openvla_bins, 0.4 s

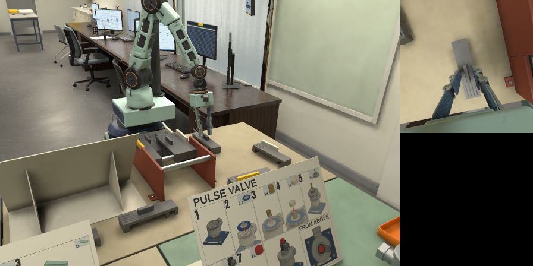R 25 -8 1522, 11 97 22, -87 20 -45, 34. Base. Camera 1557, 2 -91 -42

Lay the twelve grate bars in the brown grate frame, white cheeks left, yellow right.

129 136 130 128 128 128 62 128 128 128
